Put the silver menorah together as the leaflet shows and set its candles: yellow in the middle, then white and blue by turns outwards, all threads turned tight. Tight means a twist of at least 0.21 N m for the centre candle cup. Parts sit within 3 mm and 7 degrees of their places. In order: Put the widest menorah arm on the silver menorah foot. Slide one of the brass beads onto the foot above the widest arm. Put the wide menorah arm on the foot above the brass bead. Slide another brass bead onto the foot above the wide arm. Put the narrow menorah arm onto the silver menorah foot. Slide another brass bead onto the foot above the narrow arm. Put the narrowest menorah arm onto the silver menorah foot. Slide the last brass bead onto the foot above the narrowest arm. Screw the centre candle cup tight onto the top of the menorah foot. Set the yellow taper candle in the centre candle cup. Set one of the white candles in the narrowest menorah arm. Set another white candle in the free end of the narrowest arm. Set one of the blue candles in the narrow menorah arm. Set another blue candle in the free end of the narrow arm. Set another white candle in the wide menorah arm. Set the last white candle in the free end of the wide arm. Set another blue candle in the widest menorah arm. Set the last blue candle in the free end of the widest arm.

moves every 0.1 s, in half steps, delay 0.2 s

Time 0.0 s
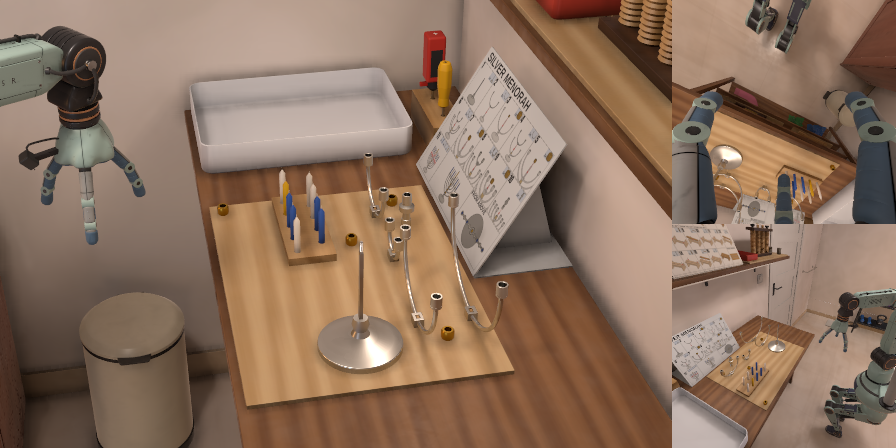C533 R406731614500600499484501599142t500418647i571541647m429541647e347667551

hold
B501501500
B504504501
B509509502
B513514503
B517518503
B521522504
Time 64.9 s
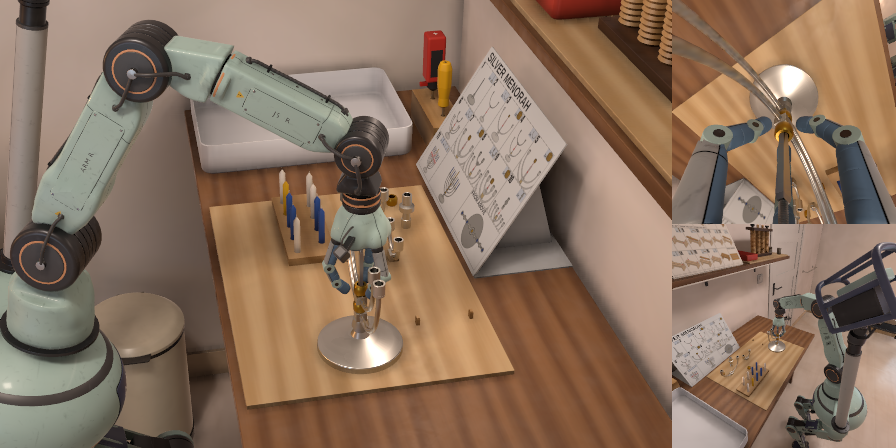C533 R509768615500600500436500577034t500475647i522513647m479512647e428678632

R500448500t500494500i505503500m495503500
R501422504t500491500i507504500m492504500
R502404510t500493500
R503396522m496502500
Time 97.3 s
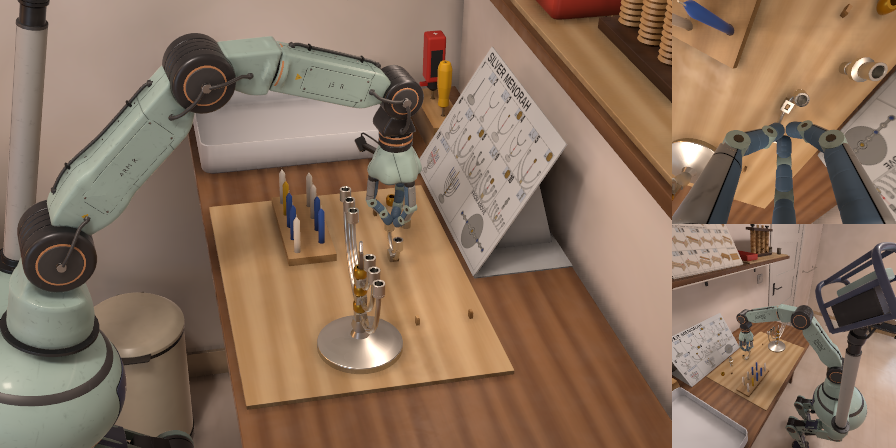C533 R525777678499600499598501518003t500493647i509505647m491505647e445692652

Rt500505498i495497497m505497497
Rt500506497i494496496m506497496
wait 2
R502506502t500505498m505497498
R505512503t500496499i502501499m498501499
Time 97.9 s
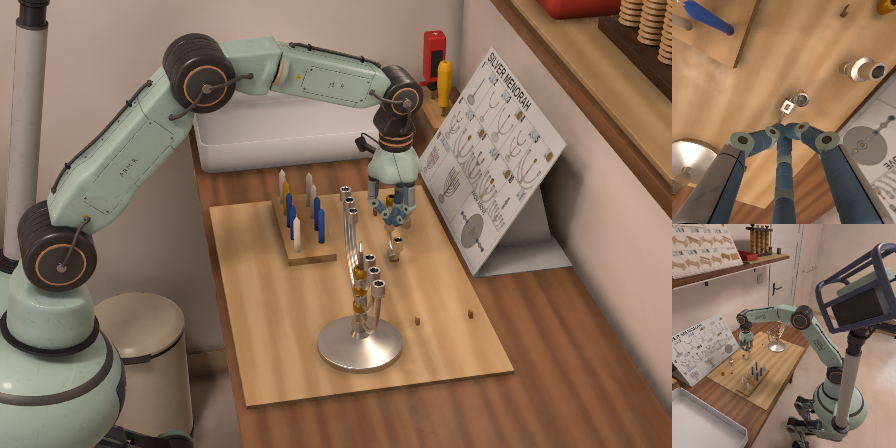C533 R525777678499600499598501518000t500494647i507505647m493505647e445692652

R505514505t500483500i514507500m486507500
R505514505t500474500i521511500m479511500
R505514505i519510500m481510500
R505514503
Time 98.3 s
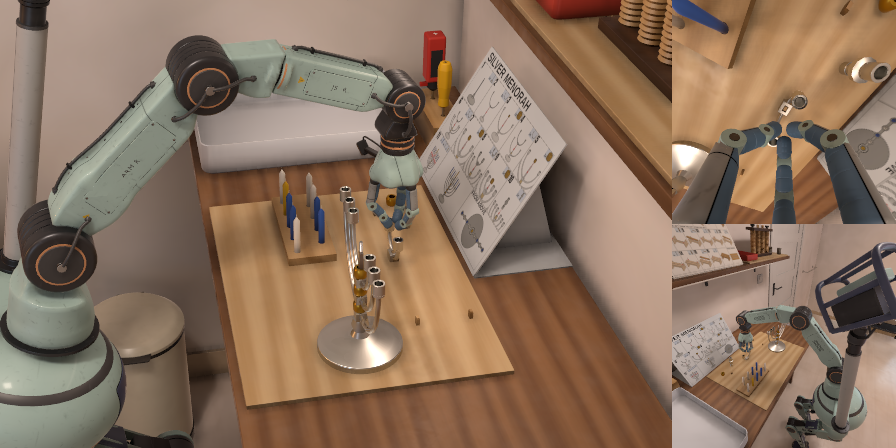C533 R526779678499600499598501519016t500484647i513508647m486508646e447693653

R505514503t500496499i505503500
R503514503
R503514503500498500500
R500514502
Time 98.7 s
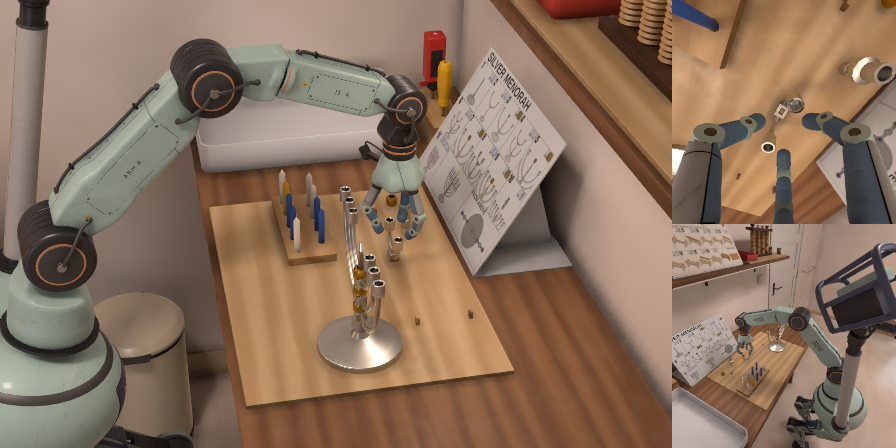C533 R527782679499600499598501518050t500467647i528516647m471516646e448695653

R500514500
R500514500
R500514500
R500514500
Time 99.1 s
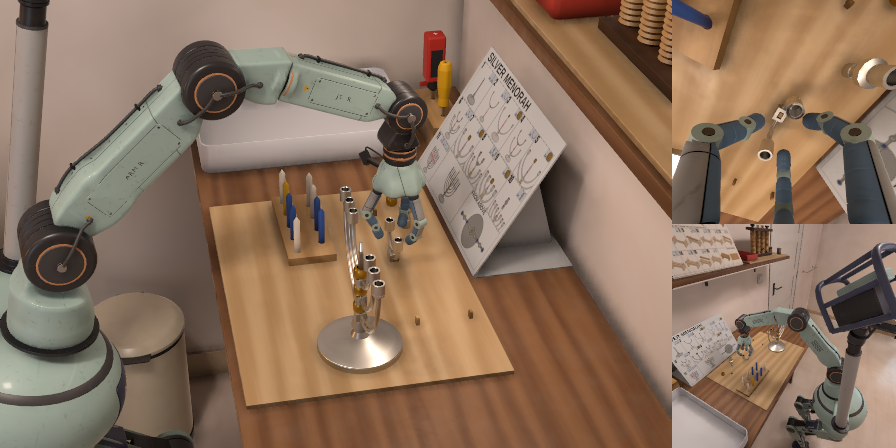C533 R527785680499600499598501519050t500467646i529516647m471516646e449696654

R500514500
R500514498
R500518498
R500522500
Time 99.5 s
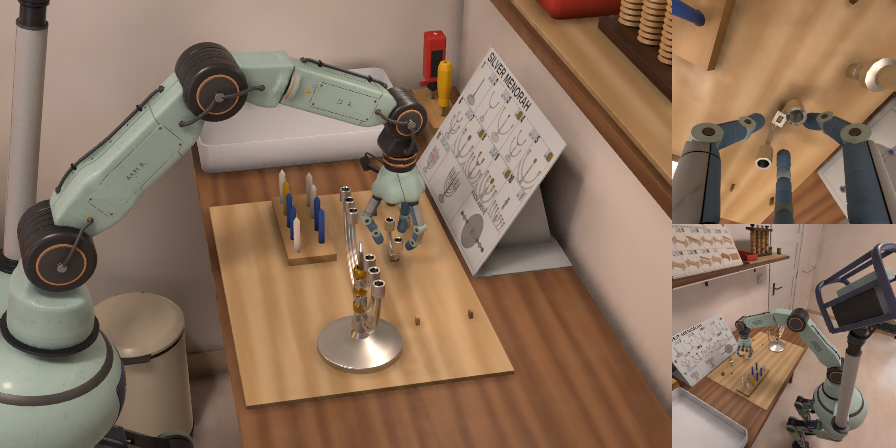C533 R527788680499600499598501519050t500467646i529516647m471516646e450697654

R500524500
R500524500
R500522500
R500520500
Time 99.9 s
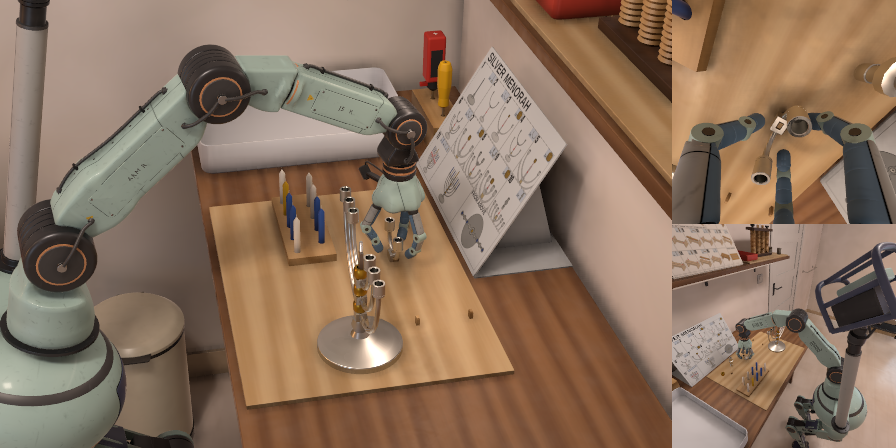C533 R527793679499600499598501519050t500467646i529516647m471516646e451698654

R500512500
hold
hold
R500500500
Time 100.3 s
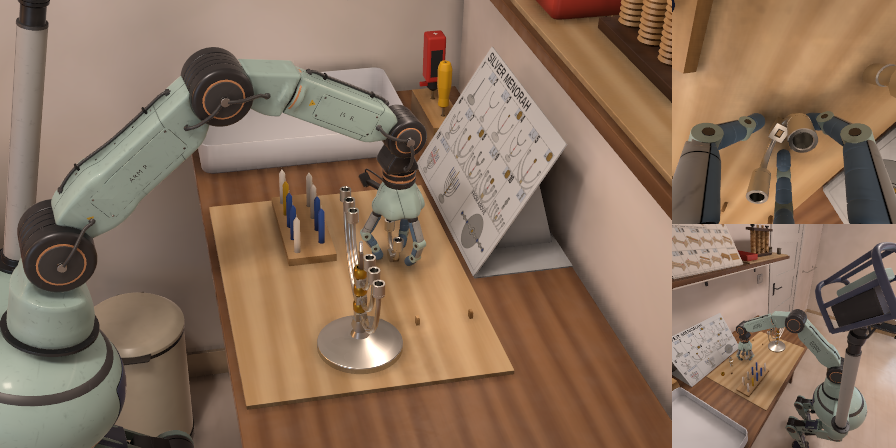C533 R527796679499600499598501519050t500467646i529516647m471516646e452699655

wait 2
R498500500t500502500i496498499m503499500
R496500499500502500500t500508498i489494496m510495497
R496500499t500504500i496498500m504498500
R496500499t500502500i497499500m503498500
Rt500509497i489494496m511494496
Rt500503499i496498499m504498499
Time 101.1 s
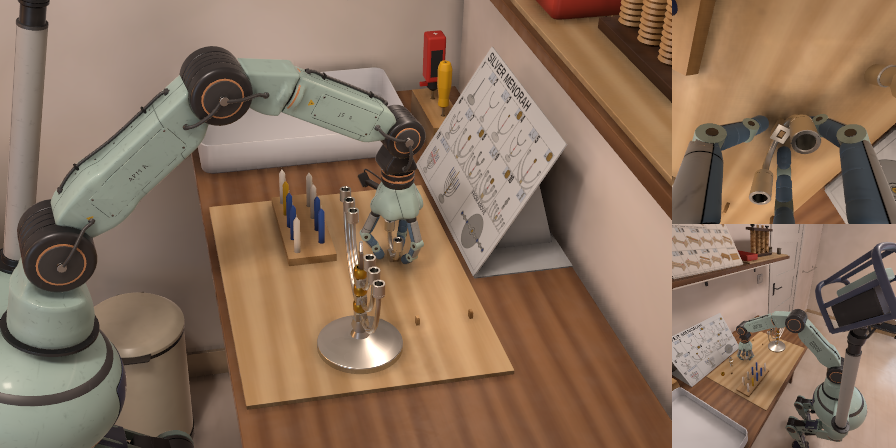C533 R527796679499600499598501519037t500472645i522512645m477513645e451699654

Rt500508498i491495497m509495497
R500500498t500499503i505503503m494503503
Rt500499503m494503503
Rt500500502
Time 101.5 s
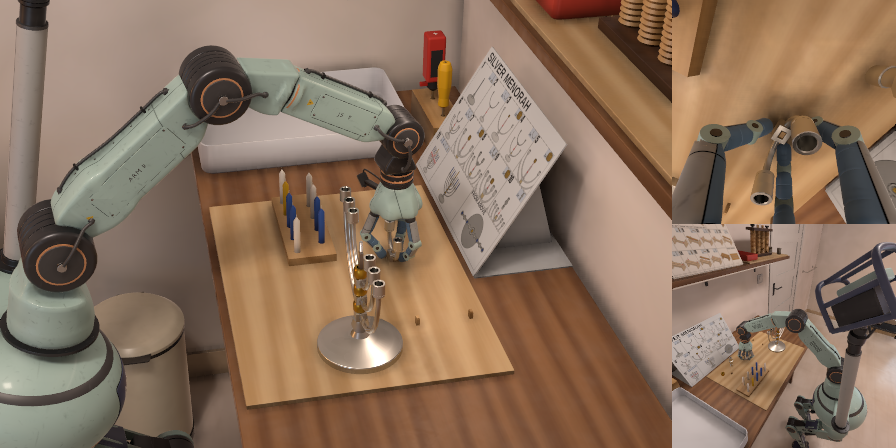C533 R526796679499600499598501519025t500478644i517510644m483510644e451698654

Rt500504500
Rt500505500
Rt500505500
Rt500505500i501500500
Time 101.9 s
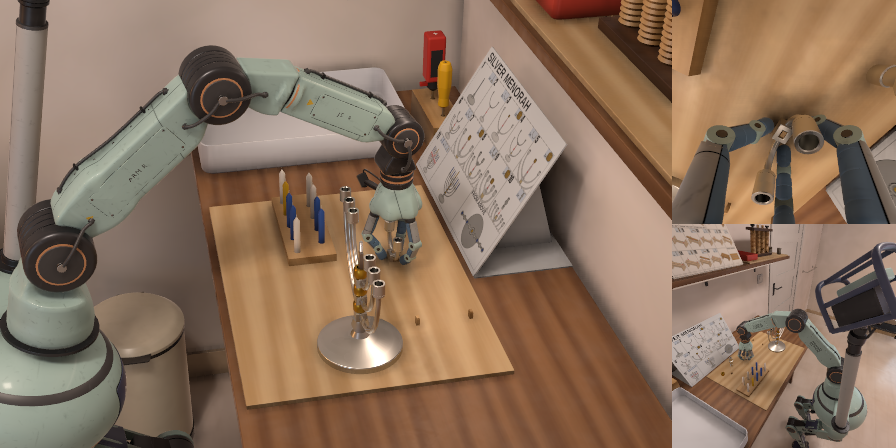C533 R526796679499600499598501518032t500479647i522513647m477513646e451698654

Rt500501499i498499499m502499499
Rt500508496i489493495m511494495
Rt500515492i480488490m520488490
Rt500520489i476486486m524487486
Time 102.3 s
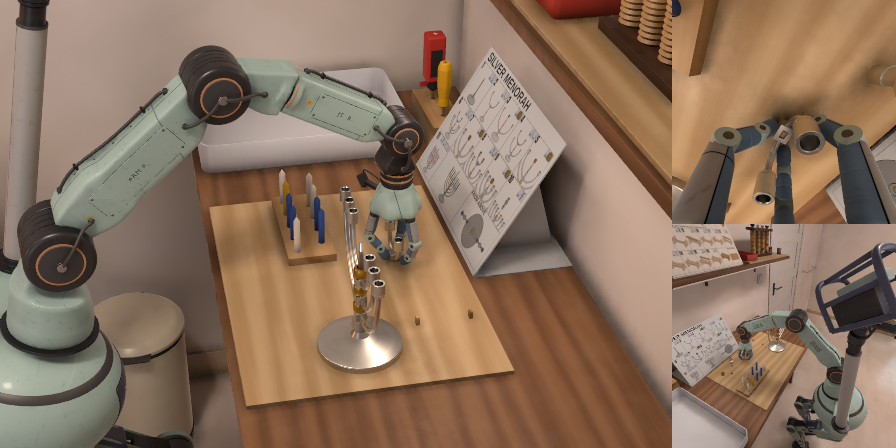C533 R526796679499600499598501518029t500483647i522513646m477513646e451698654

Ri479487487m519489489
Rt500513493i486492492m511493494
Ri486492493m510494495
hold
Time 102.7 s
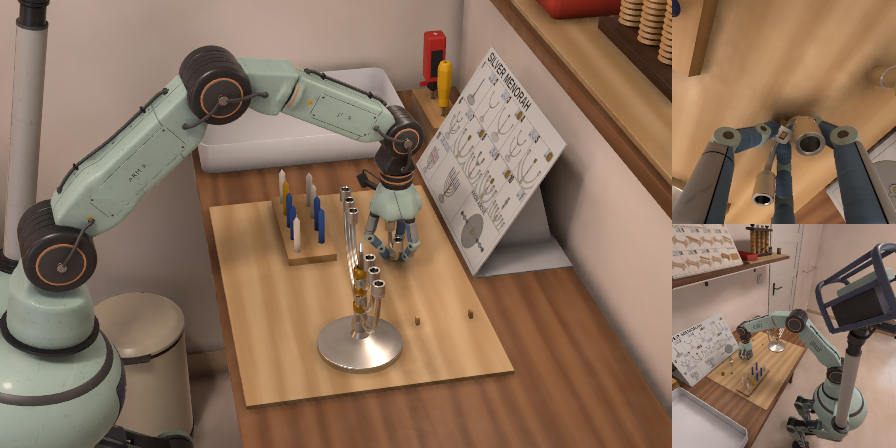C533 R526797679499600499598501519019t500485645i517509644m484509644e451698654

Rm511493495
R500496500t500516491i483489490m515491492
R500480500t500518490i480488488m517489490
R500460500t500516491i482489489m515490491
R500440500t500513493i487491492m510493494
R499426496i487491493
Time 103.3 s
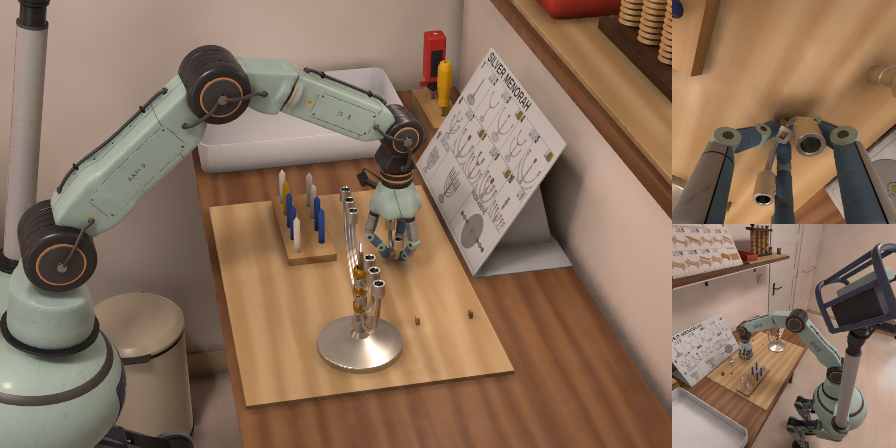C533 R526795679499600499598501519019t500485645i517509645m484509644e451698654

R498412490t500514493i486490492m512492494
R496402482t500516492i483488490m515491492
R492400471500502500500t500518490i481487488m517489490
R489404459t500519489i480486487m518488489
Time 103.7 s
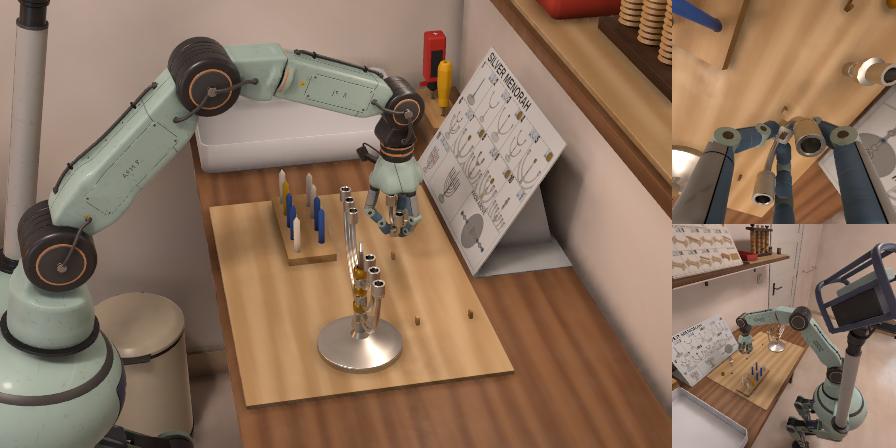C533 R526780678500600499598501518019t500485645i516510645m484509644e447693652

R487410448
R485418438
R481426428
R479434423
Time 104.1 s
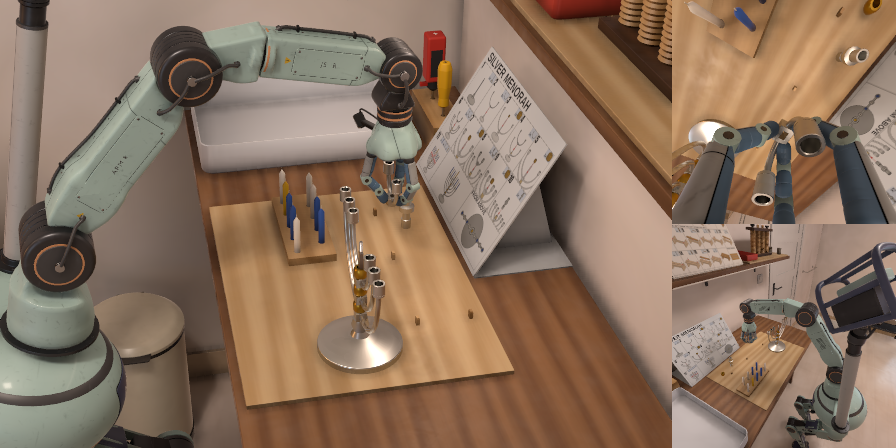C533 R524761672500600500598500518019t500485645i516509644m484509644e440687648

R478444415
R476454409
R476462407
R475468403498502500500
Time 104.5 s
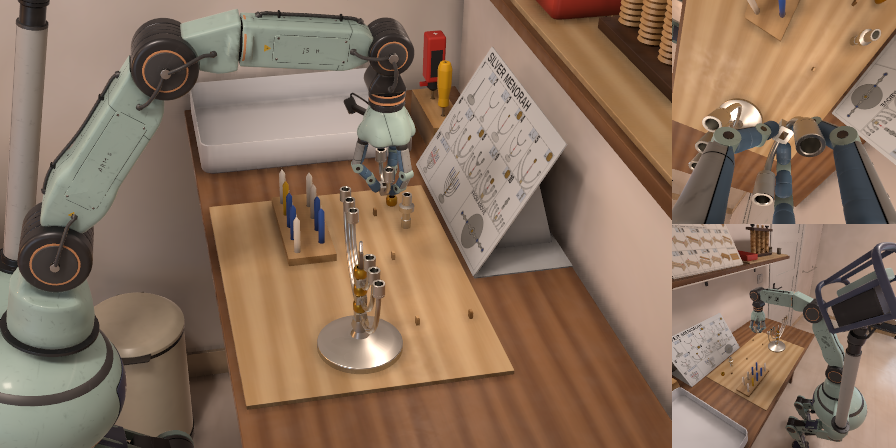C533 R519745653500600500598500518019t500485645i516509644m484509644e433681641

R475476403
R475482403
R478492407
R481504420
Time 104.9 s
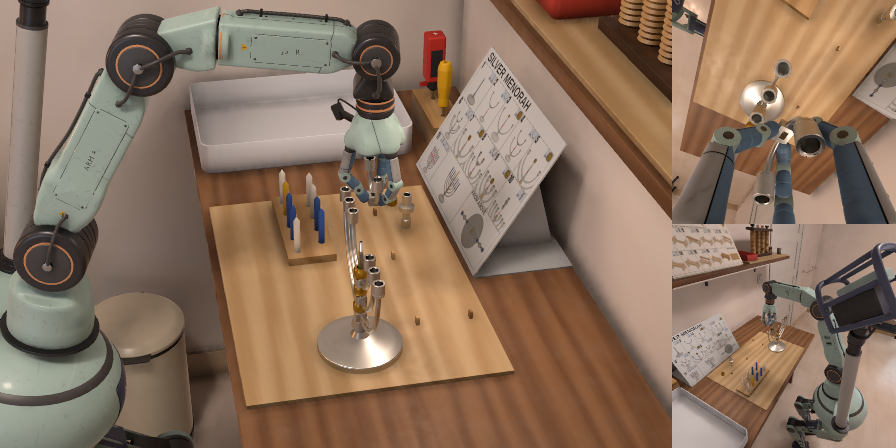C533 R514738633500600500599500517019t500485645i516509644m484509644e427677636

R487516450i481485487
R493524477
R499518494
hold
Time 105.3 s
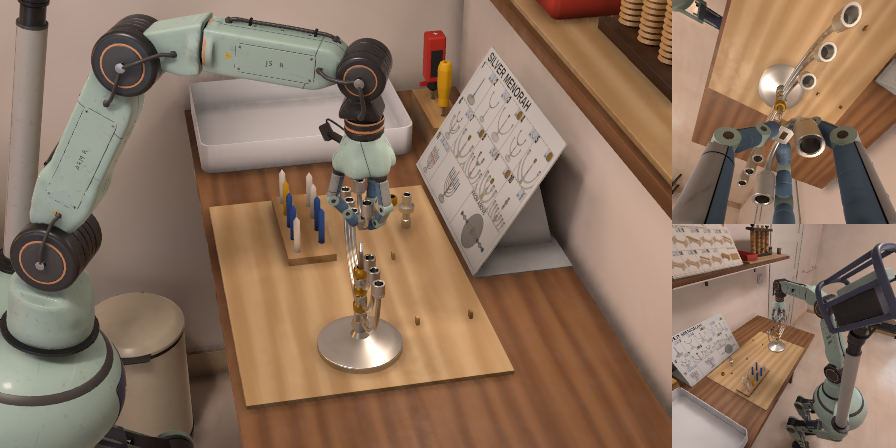C533 R509738616500600500599500517019t500485645i516509644m484509644e424675633

hold
hold
hold
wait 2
R500502498
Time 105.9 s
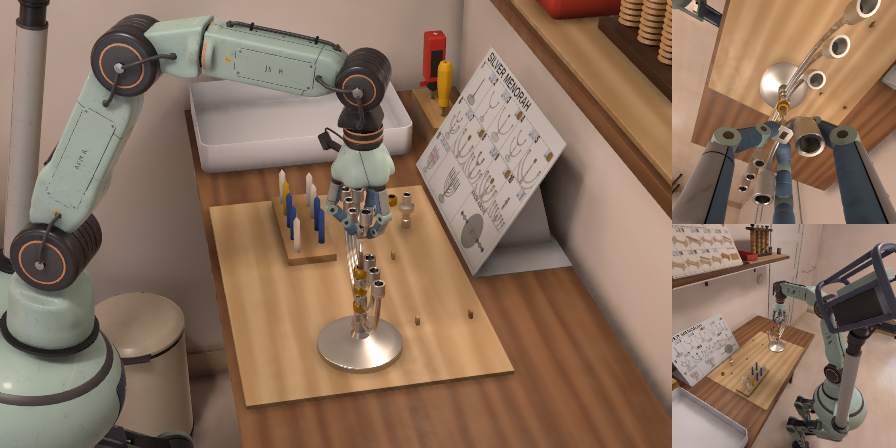C533 R509741615500600499599501517019t500485645i516509644m484509644e424675633

R500506498502500500500
R498510498502498500500
R498510498i481485487m517488490
R500510500
R500510500
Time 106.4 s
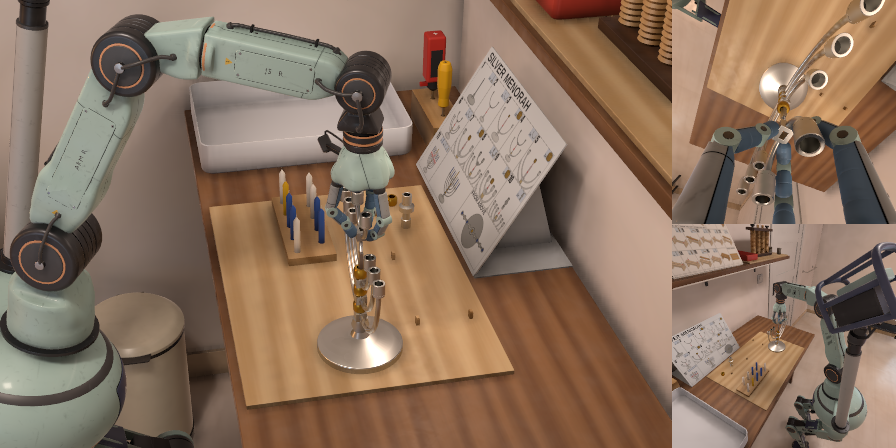C533 R509742615500600500598500517019t500485645i516509644m484509644e424675632

R500510500
R500510500
R500512500
R500510500
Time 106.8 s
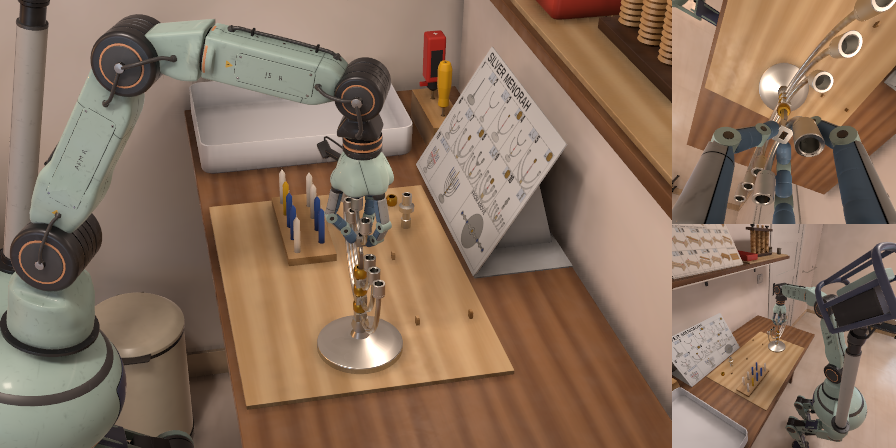C533 R509744615500600500598500518019t500485645i517509644m484509644e424675632

R500510500
R500510500
R500510500
R498510500t501519489m516487490
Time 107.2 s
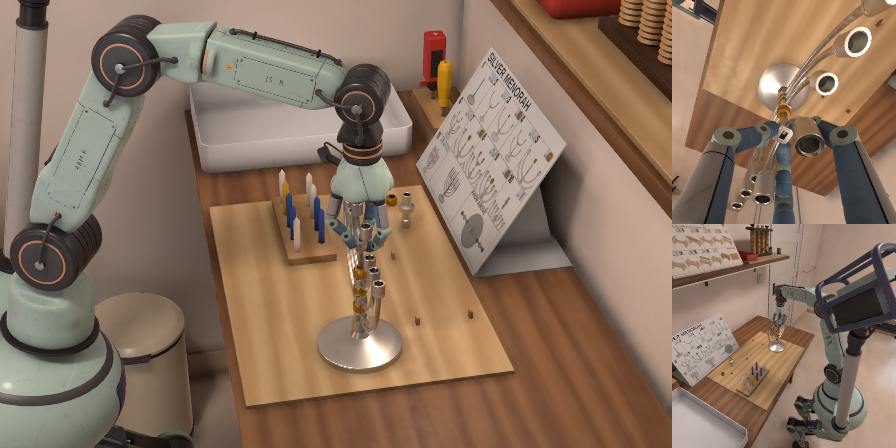C533 R509747615500600500598500518019t500485645i517509644m484509644e425676632

R498508500
hold
R500500500
hold
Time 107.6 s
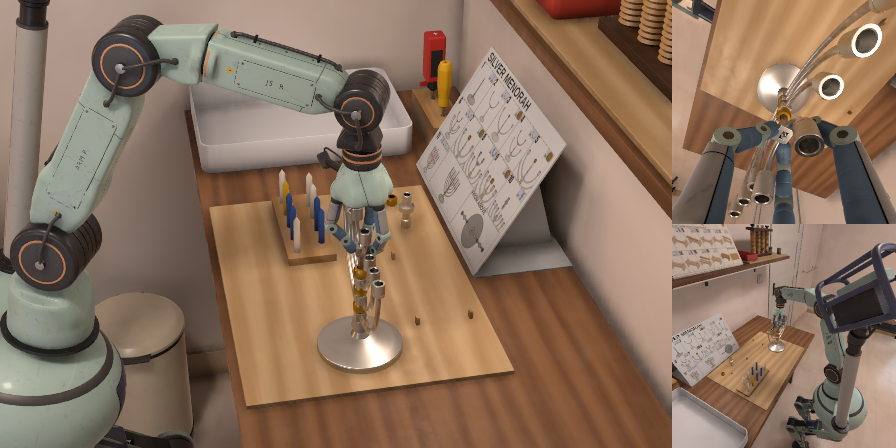C533 R509749615500600500598500518019t500485645i517509644m484509644e425676632

hold
R500514500
R500526500500498500500
R500530500
R500524500498498500500
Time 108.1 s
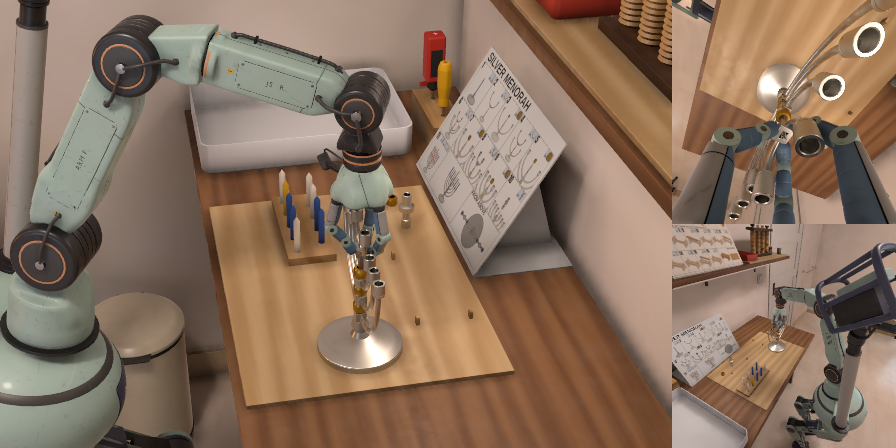C533 R509750615500600500598500518019t500485645i517509644m484509644e425676632

R500514500
hold
R500500498t501520488i481484486m515488490
hold
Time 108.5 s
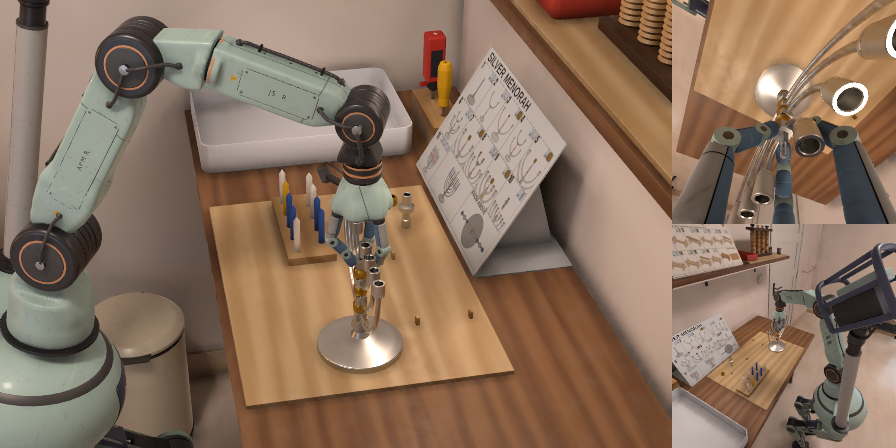C533 R509756615499600499598501519019t500485645i517509644m484509644e426676632

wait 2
Rt500510495i490491494m508493496
Rt500499500i499500500m501500500
Rt500498500i502501500m498501500
Rt500497500i502501500m497502500
Rm498501500
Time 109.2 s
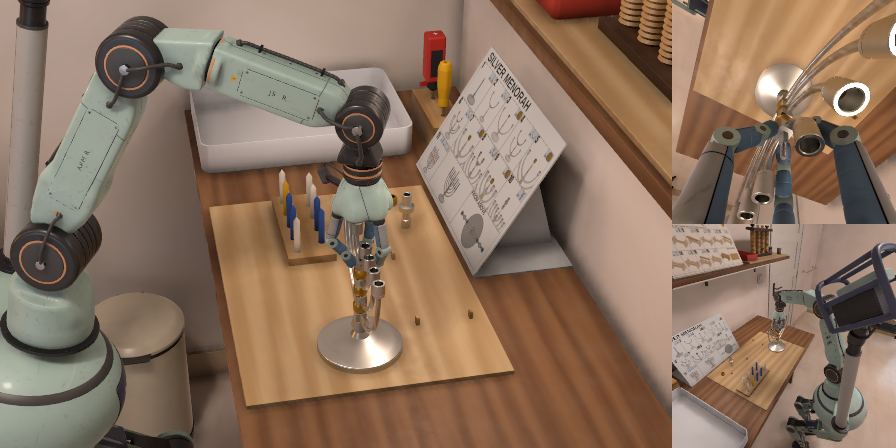C533 R509756615500600499598501519020t500484646i517509645m484509644e426676632

hold
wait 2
Rt500494500i504502500m496502501
Ri506503501m495503502
Rt500495500i506504501
